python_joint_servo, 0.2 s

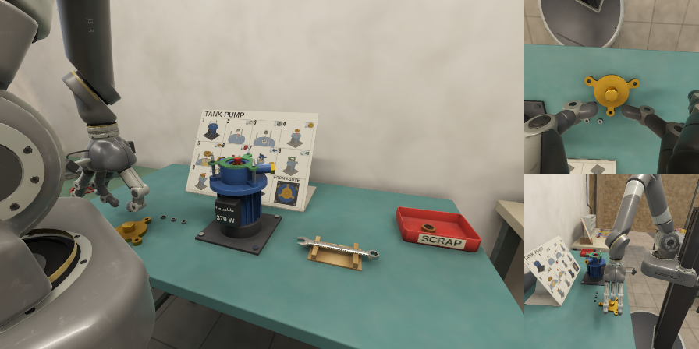R joints -24 25 41 129 -39 41 -35, 255 352 78, 0 -1 -100, -37 93 -1, 35, tips 0 -33 159, 30 123 158, 0 26 159, -30 124 158. Torso joints 732. Camera 104 -285 371, 66 66 -36, 70 -71 -2
arm.servo_j([-0.424, 0.430, 0.719, 2.257, -0.687, 0.719, -0.619])
arm.gripper.move(0.035)
arm.move_thumb(0.000, -0.033, 0.159)
arm.move_index(0.030, 0.123, 0.158)
arm.move_middle(0.000, 0.026, 0.159)
arm.move_ring(-0.030, 0.124, 0.158)
torso.move(0.732)

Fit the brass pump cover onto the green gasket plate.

arm.servo_j([-0.470, 0.491, 0.660, 2.266, -0.740, 0.639, -0.548])
arm.move_thumb(0.000, -0.031, 0.158)
arm.move_index(0.030, 0.124, 0.156)
arm.move_middle(0.000, 0.029, 0.160)
arm.move_ring(-0.030, 0.125, 0.157)
